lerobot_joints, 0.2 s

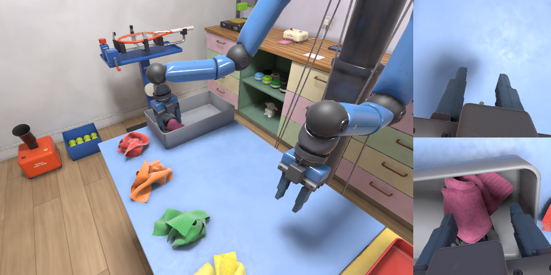R joints 14 26 69 -1 -100 -106, 554 -338 77, -9 0 -100, 99 4 -9, 70. L joints 0 3 110 -2 -98 5, 498 220 133, 26 3 -97, 9 -100 -1, 40. Torso joints 757. Base. Camera 850 402 607, -42 -66 -62, -83 56 -3
{"right_j1.pos": 13.9, "right_j2.pos": 25.7, "right_j3.pos": 69.1, "right_j4.pos": -1.3, "right_j5.pos": -100.0, "right_j6.pos": -106.3, "right_grip.pos": 75, "left_j1.pos": -0.3, "left_j2.pos": 2.5, "left_j3.pos": 110.1, "left_j4.pos": -1.7, "left_j5.pos": -97.7, "left_j6.pos": 4.9, "left_grip.pos": 42, "t1.pos": 756.9, "forward.pos": 0.0, "left.pos": 0.0, "turn_left.pos": 0.0}

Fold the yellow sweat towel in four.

{"right_j1.pos": 13.8, "right_j2.pos": 25.6, "right_j3.pos": 70.9, "right_j4.pos": -1.3, "right_j5.pos": -100.7, "right_j6.pos": -106.2, "right_grip.pos": 78, "left_j1.pos": -0.3, "left_j2.pos": 2.6, "left_j3.pos": 110.1, "left_j4.pos": -1.7, "left_j5.pos": -97.7, "left_j6.pos": 4.9, "left_grip.pos": 42, "t1.pos": 756.9, "forward.pos": -0.1, "left.pos": 0.0, "turn_left.pos": 0.0}
